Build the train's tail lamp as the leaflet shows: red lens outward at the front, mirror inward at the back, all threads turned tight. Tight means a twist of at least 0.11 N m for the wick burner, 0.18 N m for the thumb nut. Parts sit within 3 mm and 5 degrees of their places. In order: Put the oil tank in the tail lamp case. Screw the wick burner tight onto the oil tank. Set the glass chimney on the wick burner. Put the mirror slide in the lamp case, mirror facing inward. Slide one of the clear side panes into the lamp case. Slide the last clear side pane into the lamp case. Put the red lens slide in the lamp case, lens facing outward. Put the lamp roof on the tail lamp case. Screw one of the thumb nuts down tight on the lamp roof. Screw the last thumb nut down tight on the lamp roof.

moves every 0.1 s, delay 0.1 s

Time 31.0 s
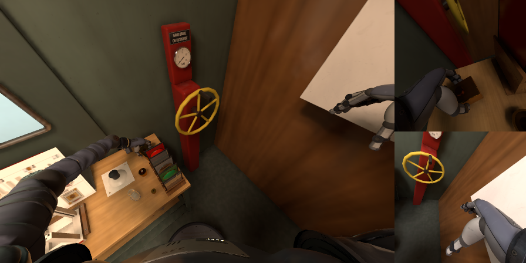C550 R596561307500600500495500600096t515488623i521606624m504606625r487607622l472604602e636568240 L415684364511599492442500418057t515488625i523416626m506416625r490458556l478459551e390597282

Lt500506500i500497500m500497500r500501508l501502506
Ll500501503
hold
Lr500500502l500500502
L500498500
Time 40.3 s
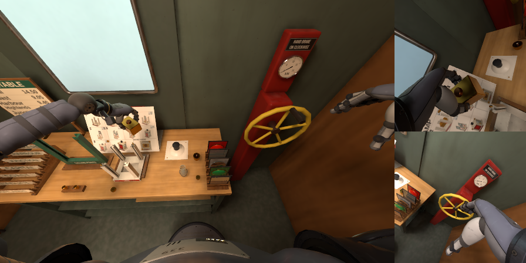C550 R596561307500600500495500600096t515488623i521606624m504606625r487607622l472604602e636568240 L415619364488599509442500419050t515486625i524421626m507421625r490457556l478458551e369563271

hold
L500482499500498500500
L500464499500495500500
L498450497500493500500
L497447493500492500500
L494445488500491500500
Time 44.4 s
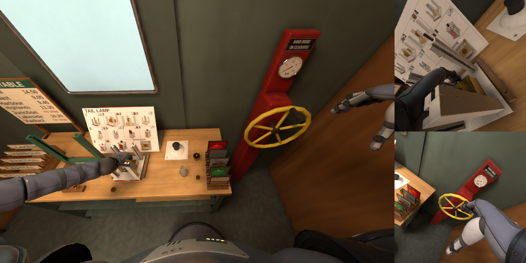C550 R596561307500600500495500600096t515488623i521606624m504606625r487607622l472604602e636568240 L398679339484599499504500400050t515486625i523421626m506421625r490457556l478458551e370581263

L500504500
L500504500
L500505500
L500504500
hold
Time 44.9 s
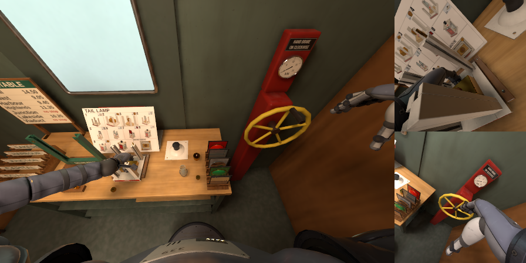C550 R596561307500600500495500600096t515488623i521606624m504606625r487607622l472604602e636568240 L398682339484599499504500400050t515486625i523421626m506421625r490457556l478458551e371583263

L500499500
hold
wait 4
L500500500t501473494i499513498m500513497
Lt500492499i500504499m500504499
Lt500501500i500499500m500499500
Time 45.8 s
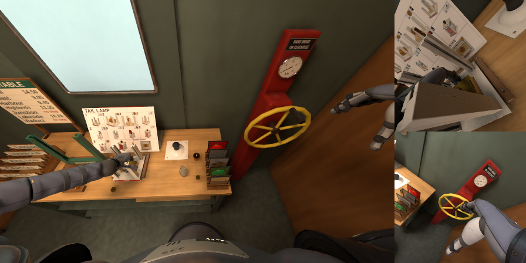C550 R596561307500600500495500600096t515488623i521606624m504606625r487607622l472604602e636568240 L398682339484599499504500400050t515486625i523421626m506421625r490457556l478458551e371583263

Lt500502500i500497500m500498500
Lt500503500i500496500m500497500
Lt500504500i500496500m500496500
Lt500509499i500492500m500491500r500501502l500501501
Lt500506500i500495500m500494500r500502506l501502505
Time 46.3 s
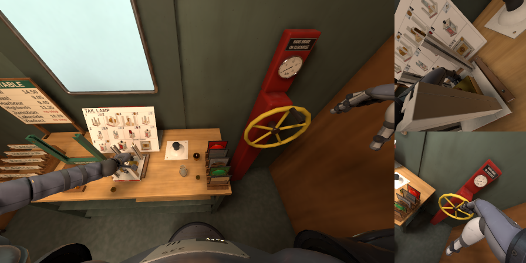C550 R596561307500600500495500600096t515488623i521606624m504606625r487607622l472604602e636568240 L398682339484599499504500400058t515490625i524417625m506417625r490457556l478458551e371583263

Lr500502504l500502504
Lt501500500r500502507l501502504
Ll501502503
Lt500499500r500500505l501501503
L500496500r500500502
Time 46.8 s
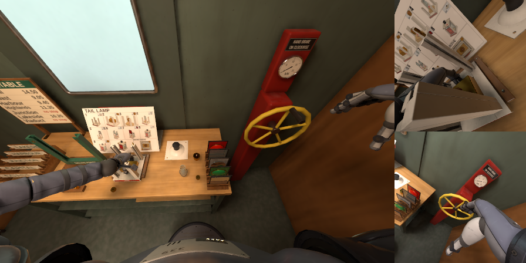C550 R596561307500600500495500600096t515488623i521606624m504606625r487607622l472604602e636568240 L398682339484599499504500400069t515496624i524412625m506411625r490460563l478462556e371583263

L500483500
L500468500r500500501l500499501
L500459499
L500456499t500496500i500504500m500504500l500499501
L500455500t500494500i500503500m500503500
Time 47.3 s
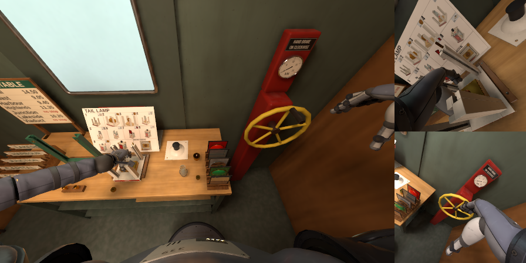C550 R596561307500600500495500600096t515488623i521606624m504606625r487607622l472604602e636568240 L398671339484599500504500400068t515495624i524412625m506411625r490460566l478461559e368577260

L501455501500501500500t501482499i500508500m500508499r500500497l501500498
L505452501500503500500t500495500i500502500m500503500r500500499l501500500
L511451502499506500500t500502500i501500500m500501500r500500501
L524457504499508500500i500498500m500498500r500500502e498486502
L537468507500508500500m500498500r500500501l500500501
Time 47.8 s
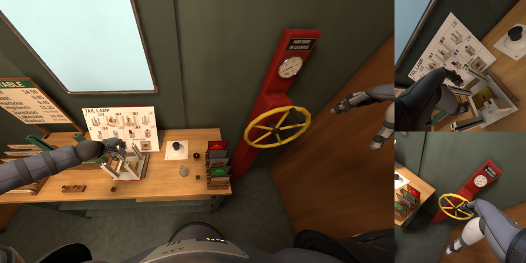C550 R596561307500600500495500600096t515488623i521606624m504606625r487607622l472604602e636568240 L400645339484599500499500400053t515486624i524417625m506417625r490460565l479461559e363566254

L547484509500508500500
L552499510499508499500
L553509510500508499500
L552515510500507500500e521518537
L551519509500507500500e524519536
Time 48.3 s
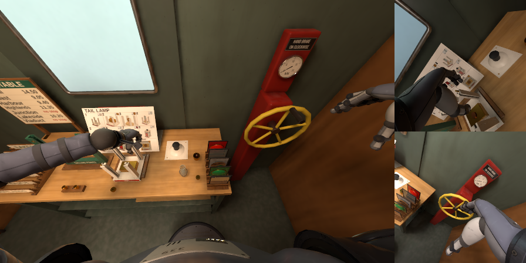C550 R596561307500600500495500600096t515488623i521606624m504606625r487607622l472604602e636567240 L425638344485599502484500401059t515490624i524416625m506416625r490460566l479461560e368569267

L550521509500508499500e526520533
L548524508500508499500e527520530
L548525508500508500500e530520529
L548525508501508500500e532521526
L547526508501508499500e534521523
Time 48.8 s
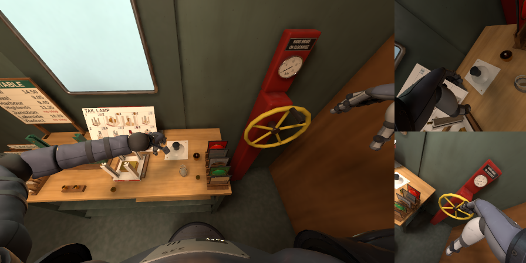C550 R596561307500600500495500600096t515488623i521606624m504606625r487607622l472604602e636568240 L451650349486599504470499405059t515490624i524416625m506416625r490460566l479461560e383580285

L547526508500507499500
L547525509500507500500
L548525508500508500500
L548525508501508499500e540517516
L546526508501508499500e542515514
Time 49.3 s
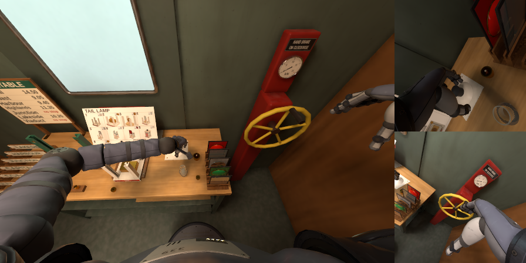C550 R596561307500600500495500600096t515488623i521606624m504606625r487607622l472604602e636568240 L477665353486599506457499410059t515490624i524416625m506416625r490460566l479461560e403591297

L543526508500507500500
L534524506500506500500
L522521504501505499500
L510512502
hold
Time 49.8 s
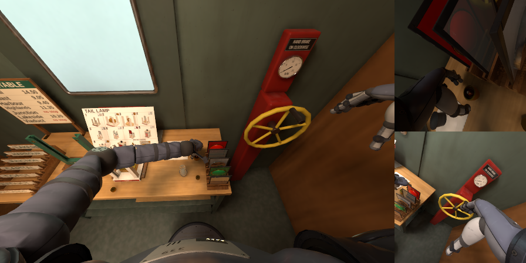C550 R596561307500600500495500600096t515488623i521606624m504606625r487607622l472604602e636568240 L497678357488599507446500416059t515490624i524416625m506416625r490460566l479461560e422598301

L499500499500500500500
L499500499
hold
L500502500
L499510500
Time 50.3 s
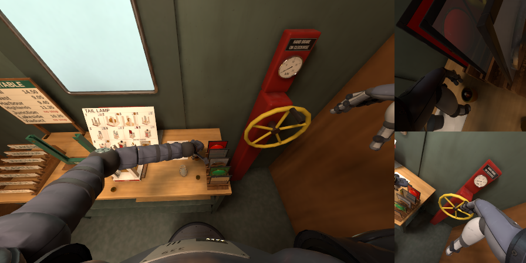C550 R596561307500600500495500600096t515488623i521606624m504606625r487607622l472604602e636568240 L498679357488599508445500416059t515490624i524416625m506416625r490460566l479461560e423599301

L499517500t500497500i500504500m500504500
L499518500t500495500i500502500m500502500r500500499
L499514500t500497500i500503500m500503500r500500499
L500508499t500495500m500502500
Lt500491499i500505499m500505499r500500498l500500498
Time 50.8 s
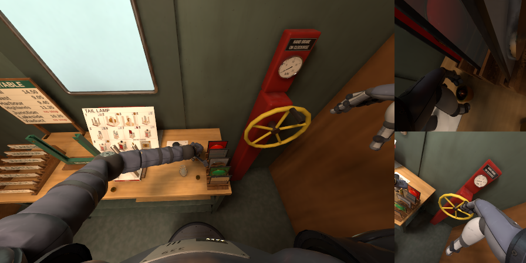C550 R596561307500600500495500600096t515488623i521606624m504606625r487607622l472604602e636568240 L498686357488599508445500416053t515487624i523419625m506418625r490460566l479461560e426602299

L500500500t500501500i500501500m500501500r500500501l501500500
Lt500498500i500504500m500504500r500500501
Lt500502500i500504500m500504500l500500501
Lt500501500i500505500m500505500
Li500505500m500504500
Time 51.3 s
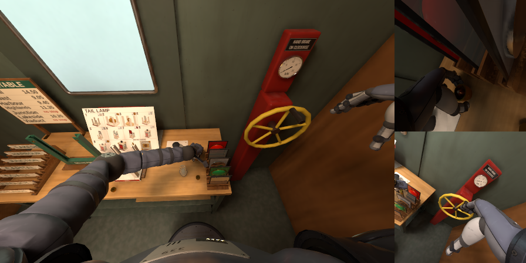C550 R596561307500600500495500600096t515488623i521606624m504606625r487607622l472604602e636568240 L498687357488599508445500416045t515483624i523423625m506423625r490460566l479461559e426603299

Li500504500m500504500
Li500505500m500504500
Li500505500m500504500
Lm500504500
Li500499500m500504500
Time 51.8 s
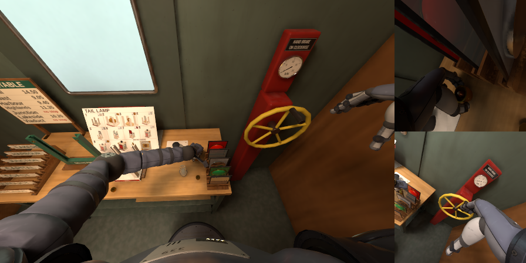C550 R596561307500600500495500600096t515488623i521606624m504606625r487607622l472604602e636568240 L498687357488599508445500416041t515485624i524430625m506429625r490460566l478461560e426603299

Lt500498500i500501500m500499500
Lt500492499i500503499m500501499r500500499
Lt501487499i499506499m500503499r500500497l501500497
Lt501489499m500504499
Li499506499m500505499r500500497
L500500500t501490499r500500497l501499497
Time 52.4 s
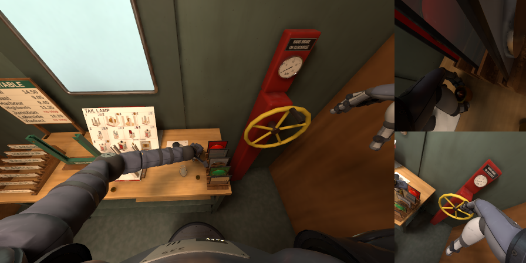C550 R596561307500600500495500600096t515488623i521606624m504606625r487607622l472604602e636568240 L498687357488599508445500416038t515483624i524430625m506430625r490460564l479461557e426603299

hold
Lr500500497
Lt501489499m500505499r500500497l500500498
Li499507499l500500498
L499497500500499500500t501488498r500499497l500500498
L495484499500496500500m499506498l500499498e491492504
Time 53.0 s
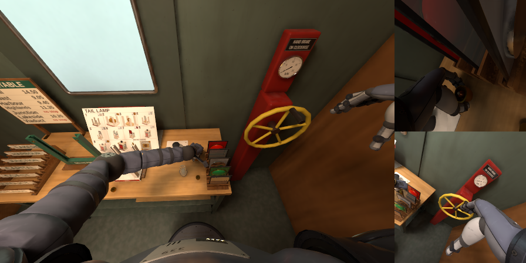C550 R596561307500600500495500600096t515488623i521606624m504606625r487607622l472604602e636568240 L498687357488599508445500416038t515484625i524431626m507431625r490460559l479460553e426603299

L490470499500493499500
L478463497500490500500t501487498r500499499
L467463494500488500500t501486498i499508498m500506498l500499499
L459466493500487500500r499499499e462485494
L456470492499486500500r499499499e463485491
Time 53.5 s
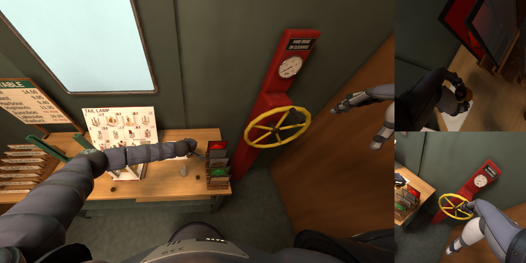C550 R596561307500600500495500600096t515488623i521606624m504606625r487607622l472604602e636568240 L487670355487599506460501408038t515484624i523431626m506431625r490459557l478459551e415597299

L455473493499486500500e464485488
L454476492500487500500e465486486
L453477492500487500500e466486484
L452477492499486501500e468485483
L452477492499486501500e470484482
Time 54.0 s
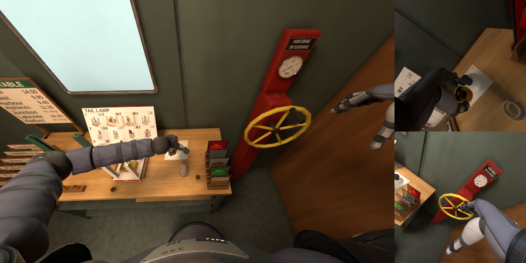C550 R596561307500600500495500600096t515488623i521606624m504606625r487607622l472604602e636568240 L462656351487599503485501401037t515484624i523431626m506431625r490458556l478458551e395589292

L453477492500487500500e471483480
L453478492500487500500e472483478
L453478492500487500500e474483477
L452480492499486500500e476482477
L451481492499486500500
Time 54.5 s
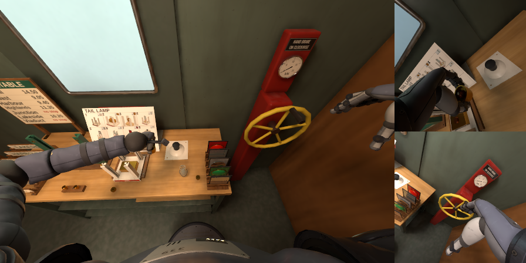C550 R596561307500600500495500600096t515488623i521606624m504606625r487607622l472604602e636568240 L436644346487599499510500400037t515484624i523431626m506431625r490458556l478458551e379580280

L450484491500487501500
L450487491500487501500
L449493491500487500500
L450501492500487500500
L457517493499486500500t500486498r500499500
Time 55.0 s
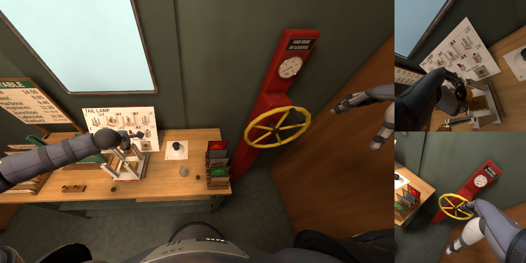C550 R596561307500600500495500600096t515488623i521606624m504606625r487607622l472604602e636568240 L409638341487599496534500406037t515484624i523431626m506431625r490458556l478458551e368572266

L467532495499487500500e498503494
L481541497500491501500e503510502
L493544499500495501500e507516507
L500545500500497500500e509519509
L501542500
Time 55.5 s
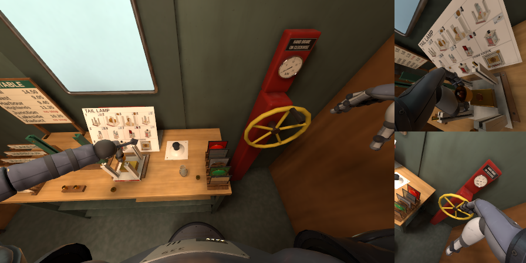C550 R596561307500600500495500600096t515488623i521606624m504606625r487607622l472604602e636568240 L397657339488599493550499413037t514484624i523431626m506431625r490457556l478458551e368575263

L501535499
L500526499
L500514500
hold
hold
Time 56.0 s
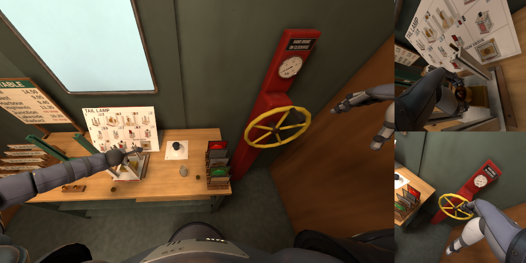C550 R596561307500600500495500600096t515488623i521606624m504606625r487607622l472604602e636568240 L397671339488599493550500414037t514484624i523431626m506431625r490457556l478458551e372583266

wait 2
L500500499
L500503499
L500505500
L501505500
hold
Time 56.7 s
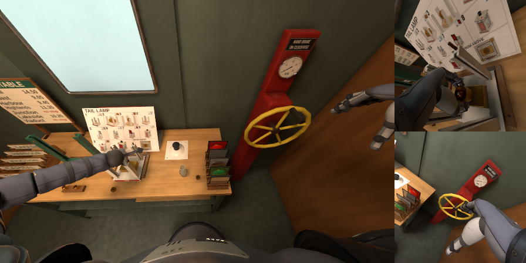C550 R596561307500600500495500600096t515488623i521606624m504606625r487607622l472604602e636568240 L397672339488599493550500414037t514484624i523431626m506431625r490457556l478458551e372583266

L500500500
hold
L500500500
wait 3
L500500499500518500500
L501500499500536500500
L500500498500546500500
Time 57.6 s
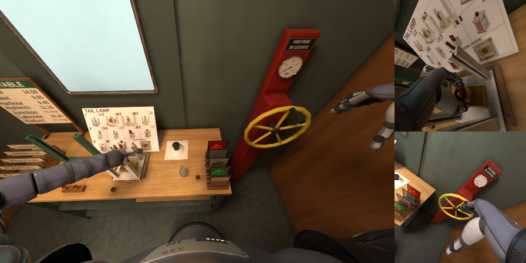C550 R596561307500600500495500600096t515488623i521606624m504606625r487607622l472604602e636568240 L397673339488599494542500409037t514484624i523431626m506431625r490457556l478458551e371583264

L499500498500549500500
L499500498500544500500e493478499
L499501499501537500500t500488498i500507498
L498500499501526499500t500495499i500503499m500502499
L498500500500514499500t500501500i500499500m500499500
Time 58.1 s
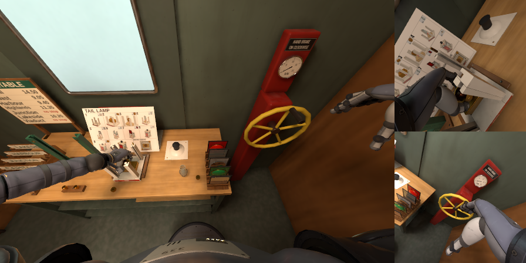C550 R596561307500600500495500600096t515488623i521606624m504606625r487607622l472604602e636568240 L398673339487599505464499407037t515484624i523431626m506431625r490457556l478458551e367572262

L498500500500499500500t500502500i499498500m500498500
L499500500500485500500t499503500i499497500m500497500e499512490
L499500500500477500500t500503500i500497500m500496500
L499499501501474500500t500502500i500498500
L500499501500466500500t500499500
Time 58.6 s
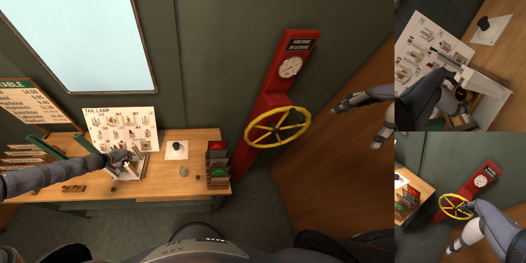C550 R596561307500600500495500600096t515488623i521606624m504606625r487607622l472604602e636568240 L398673339487599504471500404044t515487624i523428626m506428625r490457556l478458551e367573261

L500500502500456500500t500495500i500502500m500502500r500502507l501502506
L501500502500454500500t500493500r500503510l501503509
L501500501500459501500t500494500
L501500501500472501500t501496500i500502500m501500500
L500500501500486500500t501493499i500504499m500502499r500499499l500499499
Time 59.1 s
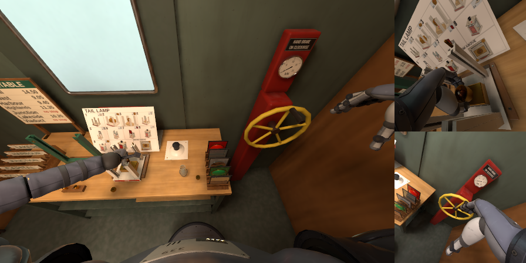C550 R596561307500600500495500600096t515488623i521606624m504606625r487607622l472604602e636568240 L397673339488599494542500409040t514483624i523428626m506428625r490460565l479461559e371584263

L500500500500510500500t502488498i500506499m500504499r500500497l501500497
L501500500499534500500t502487498l501500497
L500500499499548500500t501486498i499507499m500505499r500500497l501500497e485477485
L500500499500551500500t501486498r500500497
L500500499500546500500i499508498l500500498
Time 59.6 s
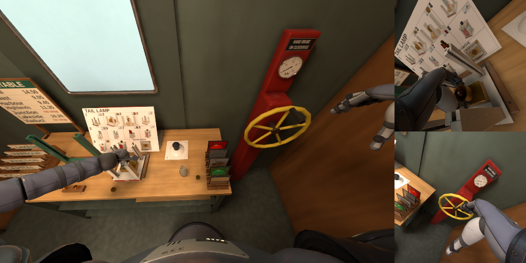C550 R596561307500600500495500600096t515488623i521606624m504606625r487607622l472604602e636568240 L397673339486599498513499401037t515482624i524429626m506430624r490460563l479461556e369580261

L500500499500538499500r500500497l500500498
L500500499501528499500t500493499i500504499m500502499r500500499l500500499
L499499500501517500500t501500500i500500501m500501500r500500501l500500501
L500500500500503500500t500502500i500498500m500498500e501494506
L500500500499488500500t500503500i500497500m500497500e500507495
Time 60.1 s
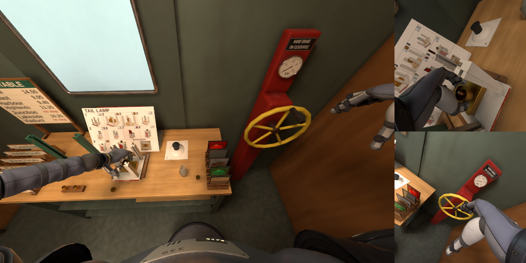C550 R596561307500600500495500600096t515488623i521606624m504606625r487607622l472604602e636568240 L398672339487599507453500412038t515482624i524429626m506430625r490460560l479461554e367570262

L500500500500478500500t499503500m500496500
L499500501501475500500
L499499501501469500500t500499500i500496500m500497500r500500502l501500501
L501499501500459500500i500497500l500500502
L501500502500454500500t500493500i500504500m500504501r500500504l500500504
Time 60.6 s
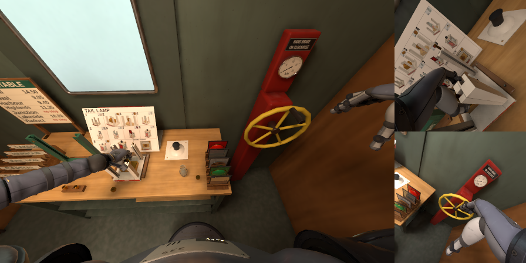C550 R596561307500600500495500600096t515488623i521606624m504606625r487607622l472604602e636568240 L397673339486599502490500401045t515486624i524425626m506425625r490460562l479461555e367577259

L501500502500457500500m500504501e514519517
L500500501500468500500t500499500
L500500501500481500500t501496499i499500499m500499499
L500500500500502500500t502490499i499502499m500501499r500499498l500500498
L500500500500528501500t502485498i499504499m500503498r500500497l501500497
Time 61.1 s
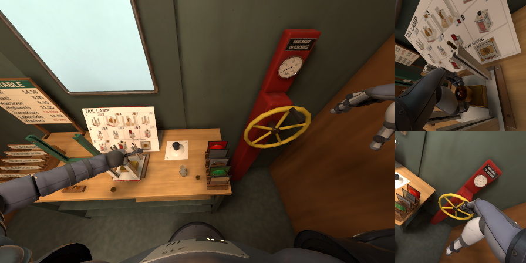C550 R596561307500600500495500600096t515488623i521606624m504606625r487607622l472604602e636568240 L397673339488599493552500415040t514484624i524428626m506428625r490460566l479461559e372586264

L500500499500545501500
L499500499500551500500t499486498i500506499m500506499r500500497l501499497
L499500499499548500500r500500497e490476495
L499500500500541500500l500500498
L499500500500533499500t499492499i499504500m500504499r500500499l500500499
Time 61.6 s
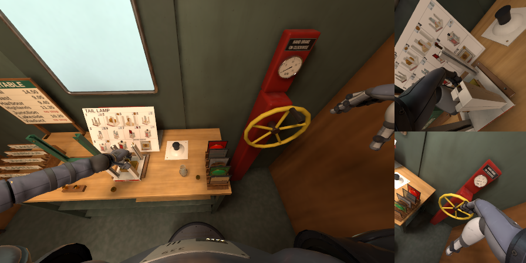C549 R596561307500600500495500600096t515488623i521606624m504606625r487607622l472604602e636568240 L398673339486599502484499401037t516480624i524429625m506428625r490460561l479460555e367577259

L498500501501521499500t500498500i500501500m500501500r500500501l500500501
L498500501501508500500t500501500i500498500m500498500
L499500500500492500500t500502500i500497500m500497500e500505497
L499501501500481500500i500496500m500496500
L499500501500476500500
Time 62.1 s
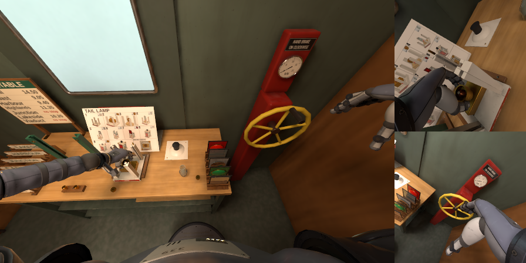C550 R596561307500600500495500600096t515488623i521606624m504606625r487607622l472604602e636568240 L398673339487599505458500409041t516483625i524427625m507426625r490460562l479460556e366572261

L500499501500472500500t500501500
L501499502501462500500t500500499i500499500r500500501l500501501
L501500502501454500500t499497500i500505500m500505500r500500505l500501504
L500500501500456500500t499498500
L500500501500464500500t499499500i500501500m500502500
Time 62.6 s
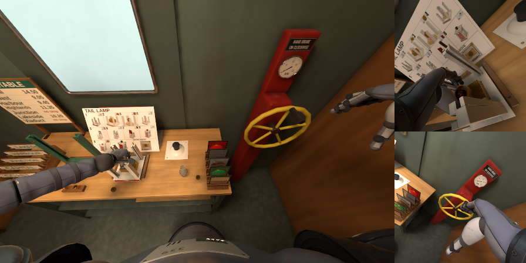C550 R596561307500600500495500600096t515488623i521606624m504606625r487607622l472604602e636568240 L397673339486599498519500402044t516484624i524425625m506425625r490460563l479461557e369582260

L501500501500477500500t501495500i499500500r500499500
L501500500499495500500t502489498i499502499m500501499r500500497l500499498
L500501500499520500500t502485498i499505499m500504499l501500497
L500500499500540500500r500500497l501499497
L499500499500550500500t500485498i500505499m500505499r500500497l501499497e485475486
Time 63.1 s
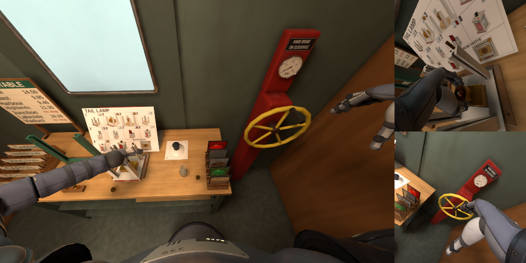C550 R596561307500600500495500600096t515488623i521606624m504606625r487607622l472604602e636568240 L397673339487599494541500409038t515482624i523429625m506428625r490460564l479461558e371586262

L499501499500550500500t500486498i500506499r500500497
L499500499500544500500t499487498r500500497l500500498
L499500500500536499500t499489498i499505499m500504499l500500498
L499500501501524499500t500496500i500502500m500502500r500500501l501500500
L498500501501512500500t501501500i500499500m500499500l500500501
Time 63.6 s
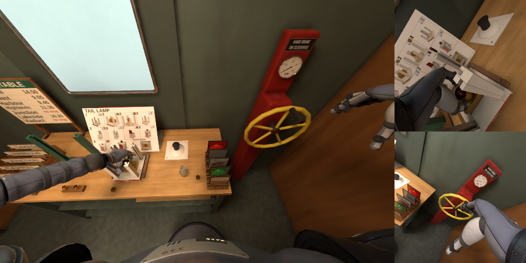C550 R596561307500600500495500600096t515488623i521606624m504606625r487607622l472604602e636568240 L398673339487599504462499407037t515481624i524429625m507428625r491460560l479460554e367574260

L499500501500497500500t500502500i500498500m500498500e500501500
L499500501500484500500t500502500i500496500m500496500e500512491
L499500501500477500500i500497500m500497500
L500500501501474500500t500501500
L501500501501465500500t499500500i500499500m500499500r500500502l500500502
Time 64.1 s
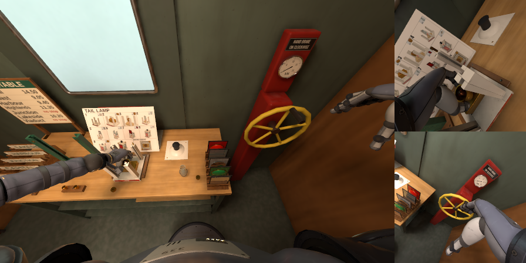C550 R596561307500600500495500600096t515488623i521606624m504606625r487607622l472604602e636568240 L397673339486599503472499404044t516484625i524425625m507425625r491460561l479460555e367576258

L500500501500456500500t499495499i500503500m500503500r499500505l500501504
L500499502500455500500i500501500m499501500r499500504e512520513
L500500502500460500500t500491499i500503500m499503500r500500501l500500501
L501500502500473500500t501488498i499504499m500504499r500500497l501500497
L501500500500488500500t502486498i499505499m500505499l501500497
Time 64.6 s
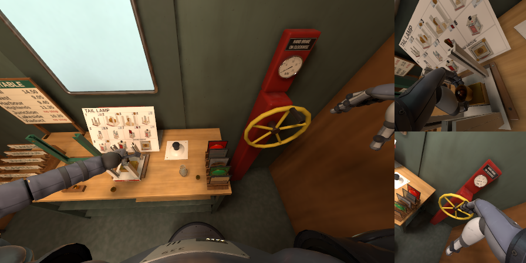C550 R596561307500600500495500600096t515488623i521606624m504606625r487607622l472604602e636568240 L397672339488599494543500410041t514482624i524426625m506426625r490460566l478461559e371586262

L501500501500513500500t502486498i499506499m500505499r500500497l501499497
L501500501500536500500r500500497l501499498
L500500500500548500500l500500498
L500501499500551500500r500500497l500500498e488475492
L500501499500545500500l500500498
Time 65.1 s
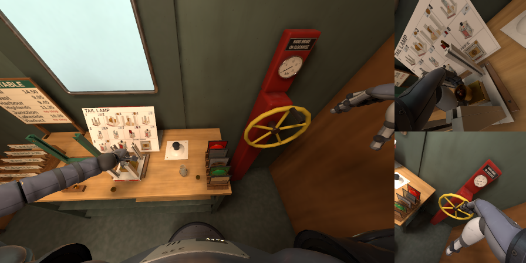C550 R596560307500600500495500600096t515488623i521606624m504606625r487607622l472604602e636568240 L397672339486599498512500401037t514480624i523427625m506428625r490460561l479460555e369582259

L501500499500538499500
L500500500500528499500t500494499i500503499m500502499
L499500501501516500500t500501500i500499500m500499500r500500501l500500501
L500500501500500500500t499502500i500498500m500498500
L500500500499486500500t499503500i500497500m500497500
